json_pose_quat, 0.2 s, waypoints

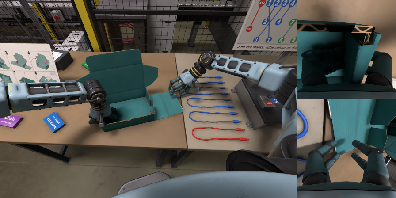R 495 -272 37, 2 60 -80, 3 80 60, 34, tips 19 -29 132, 19 21 131, -19 21 131, -19 -26 132. L 450 106 -3, 1 10 -99, -1 99 10, 3, tips 19 11 106, 19 -8 103, -19 -9 103, -19 10 104. Base. Camera 120 -23 568, 56 -16 -81, -28 -96 0
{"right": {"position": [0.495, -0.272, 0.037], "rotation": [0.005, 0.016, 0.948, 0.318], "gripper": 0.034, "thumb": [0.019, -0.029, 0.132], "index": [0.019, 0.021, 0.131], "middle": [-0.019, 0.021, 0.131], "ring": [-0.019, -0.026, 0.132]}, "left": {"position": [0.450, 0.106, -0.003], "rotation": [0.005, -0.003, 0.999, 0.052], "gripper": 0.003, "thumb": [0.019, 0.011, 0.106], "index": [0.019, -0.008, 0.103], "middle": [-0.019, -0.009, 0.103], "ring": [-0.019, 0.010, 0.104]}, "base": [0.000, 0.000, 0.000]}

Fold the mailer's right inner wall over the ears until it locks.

{"right": {"position": [0.495, -0.256, 0.067], "rotation": [0.004, 0.016, 0.946, 0.325], "gripper": 0.015, "thumb": [0.019, -0.019, 0.131], "index": [0.019, 0.013, 0.129], "middle": [-0.019, 0.012, 0.128], "ring": [-0.019, -0.013, 0.128]}, "left": {"position": [0.450, 0.106, -0.013], "rotation": [-0.001, -0.003, 0.999, 0.048], "gripper": 0.000, "thumb": [0.019, 0.002, 0.098], "index": [0.019, 0.004, 0.094], "middle": [-0.019, 0.002, 0.094], "ring": [-0.019, -0.005, 0.093]}, "base": [0.000, 0.000, -0.001]}
